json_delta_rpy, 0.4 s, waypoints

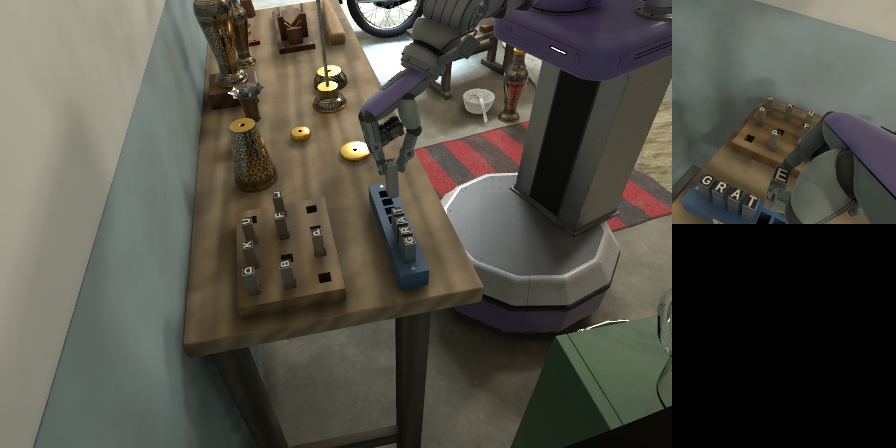R 674 300 141, 13 40 -91, 95 -30 1, 0, tips 15 38 121, 16 63 122, 7 33 70, -8 29 65, -17 31 57. Base. Camera 970 783 564, -27 -67 -69, -89 45 -9

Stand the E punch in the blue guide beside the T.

{"arm": {"position": {"x": -2.8, "y": -1.2, "z": -13.6}, "rotation": {"roll": -0.1, "pitch": 0.3, "yaw": 0.1}, "thumb": {"thumb_x": 1.9, "thumb_y": 16.1, "thumb_z": -6.7}, "index": {"index_x": 2.5, "index_y": -17.6, "index_z": -4.9}, "middle": {"middle_x": 0.0, "middle_y": -0.5, "middle_z": 0.6}, "ring": {"ring_x": -0.2, "ring_y": 0.3, "ring_z": -1.0}, "little": {"little_x": 0.5, "little_y": 0.0, "little_z": 1.0}}, "base": {"forward": 0.0, "left": 0.1, "turn_left": 0.0}}
